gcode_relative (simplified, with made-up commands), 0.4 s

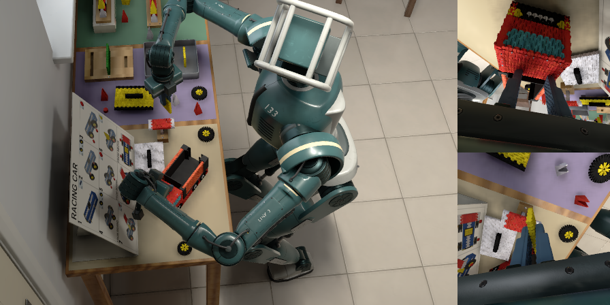R 384 -182 151, 0 0 -100, -90 -44 0, 8. L 438 91 104, -40 -40 -82, 71 -70 0, 34. Base. Camera 482 970 1673, -14 -51 -85, -98 22 3

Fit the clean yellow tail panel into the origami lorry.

T1 G91 G1 X-29.5 Y85.1 Z-0.7 A-0.1 B0.1 C9.5 S5.1
T2 G91 G1 X0.0 Y0.0 Z0.0 A0.0 B0.0 C0.0 S34.2
